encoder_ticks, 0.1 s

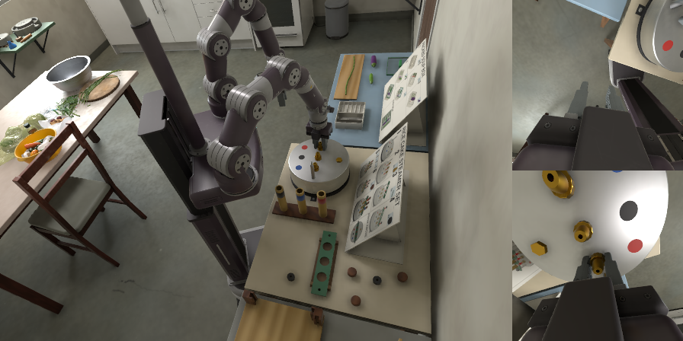R joints -39 46 31 76 -1 27 167, 393 84 117, 0 0 -100, -80 60 0, 27. L joints 27 10 32 124 1 14 -46, 291 306 228, 0 -1 -100, -31 -95 1, 36. Torso joints 832. Base. Camera 181 -862 1116, -6 67 -74, 97 -15 -21
1600,2571,2403,2916,2042,2350,3947,27,2354,2162,2413,3460,2057,2208,1524,36,832,0,0,2048

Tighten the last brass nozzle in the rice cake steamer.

1601,2572,2402,2915,2043,2352,3955,0,2354,2162,2413,3460,2057,2208,1524,36,832,0,0,2048
